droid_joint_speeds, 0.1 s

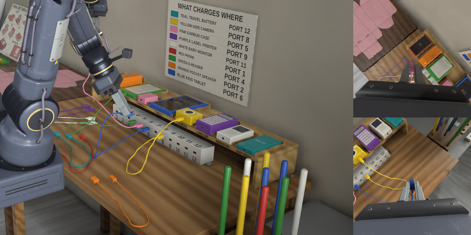R joints 1 3 30 136 -60 59 110, 336 -216 227, 36 -35 -86, -69 -73 0, 12. L joints -10 27 -16 69 -29 68 46, 580 351 342, 27 26 -93, 70 -71 0, 12. Torso joints 539. Base. Camera -403 -1260 696, 62 70 -35, 76 -65 5

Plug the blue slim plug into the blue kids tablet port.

[-0.36, 0.55, 0.22, -0.54, -0.06, 0.35, -0.04, 1.00, 0.00, 0.01, 0.00, -0.01, 0.00, 0.00, 0.00, 1.00, 0.000, 0.000, 0.000, 0.00]
